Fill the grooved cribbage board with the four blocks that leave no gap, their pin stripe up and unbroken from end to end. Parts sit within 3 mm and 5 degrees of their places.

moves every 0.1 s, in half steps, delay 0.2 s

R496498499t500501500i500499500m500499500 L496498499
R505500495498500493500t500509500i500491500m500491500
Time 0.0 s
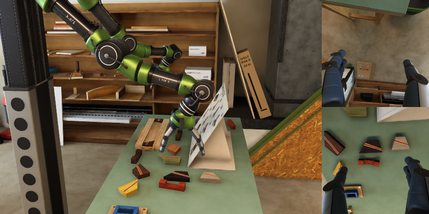C519 R519635514500600500599500489126t500425646i512574647m488574647e458549533 L504635743500600500401500511126t500575645i512426647m488426647e452559694

R522504493496498483500t500512500i500488500m500488500
R525506492494498476500t500511500i500489500m500489500
R516504494494500476500t500510499i500490499m500490499
R491506502495510472500t500511500i500489500m500489500
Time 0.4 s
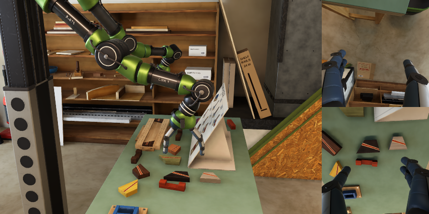C519 R521635514505600499599495489112t500435646i512564647m488564647e457550533 L504635743500600500401500511126t500575645i512426647m488426647e452559694

R465510510496524466500t500511500i500490500m500490500
R442514518502552466500t500506500i500496500m500496500
R433514520513582474500t500518500i500487500m500487500
R433514522523608489500t500503500i500497500m500497500
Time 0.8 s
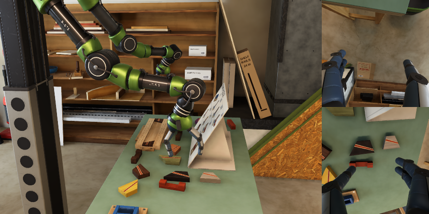C519 R521637514520598495596479483088t500447646i512552647m488552647e447559536 L504635743500600500401500511126t500575645i512426647m488426647e452559694

R437514519532620506500t500516499i500487500m500487500 L499498498
R442516518534624519500t500493500i500504500m500504500
R444516519533624527500
R444516519528626528500t500490500
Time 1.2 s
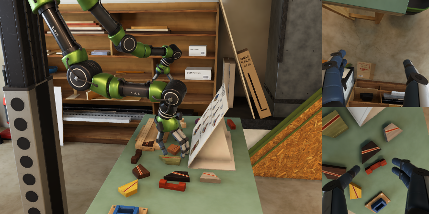C519 R510639518520598493564482425067t500459646i512543647m488543647e429570537 L504635743500600500401500511126t500575645i512426647m488426647e452559694

R439514520521628524500
R437514521516630516500
R435514521510632511500
R436514523507632506500
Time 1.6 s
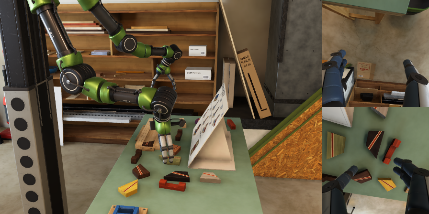C519 R501642521504600498502498400083t500449646i512549647m488549647e420574539 L504635743500600500401500511126t500575645i512426647m488426647e452559694

R436514523505632503500
R434516525504622501500
R430518526502608499500
R432518524500578498500
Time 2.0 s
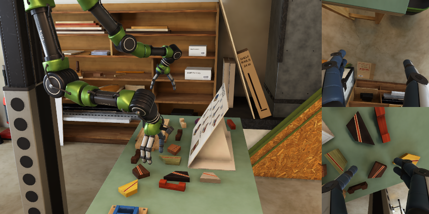C519 R491645525499600500436499424083t500449646i512550647m488550647e401579546 L504635743500600500401500511126t500575645i512426647m488426647e452559694

R439514520500546498500
R457510514
R473506508
R487504503
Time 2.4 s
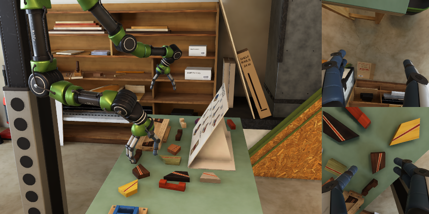C519 R482647529500600500414500450083t500449646i512550647m488550647e387579553 L504635743500600500401500511126t500575645i512426647m488426647e452559694

hold
hold
hold
hold
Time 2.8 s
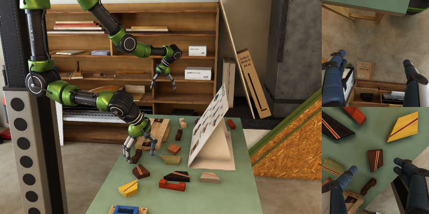C519 R480648529500600500413500450083t500449646i512550647m488550647e386579553 L504635743500600500401500511126t500575645i512426647m488426647e452559694

hold
hold
R497498497
R495498497
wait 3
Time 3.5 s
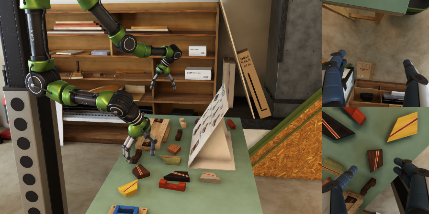C519 R480647529500600500413500450083t500449646i512550647m488550647e386579553 L504635743500600500401500511126t500575645i512426647m488426647e452559694

R498502500
R498514501t500504500i500496500m500496500
R497528503
R495546505t500504500i500496500
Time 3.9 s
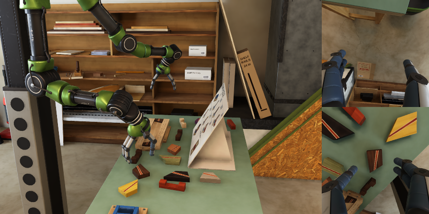C519 R480648529500600500413500450083t500449646i512550647m488550647e386579553 L504635743500600500401500511126t500575645i512426647m488426647e452559694

R492558506498500500500t500504500i500496500m500496500
R492564506t500504500i500496500m500496500
R495560505t500505500i500496500m500496500
R496548501t500505500i500495500m500495500
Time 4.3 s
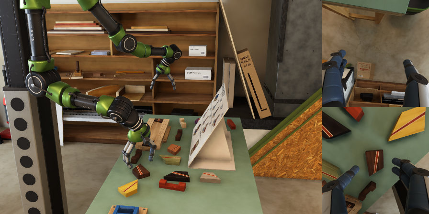C519 R479655530500600500413500450074t500454646i512545647m488545647e386579553 L504635743500600500401500511126t500575645i512426647m488426647e452559694

R498536500t500505500i500495500m500495500
R498522500t500505500i500495500m500495500
R498512500t500505500i500495500m500495500
Rt500505500i500495500m500495500
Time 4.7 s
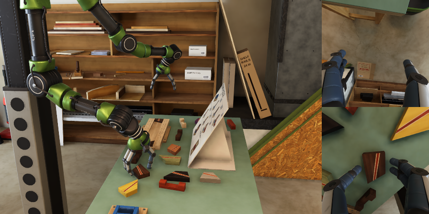C519 R479663531500600499413500450063t500460646i512540647m488540647e387579553 L504635743500600500401500511126t500575645i512426647m488426647e452559694

Rt500505500i500495500m500495500
Rt500505500i500495500m500495500
Rt500505500i500495500m500495500
Rt500505500i500494500m500494500
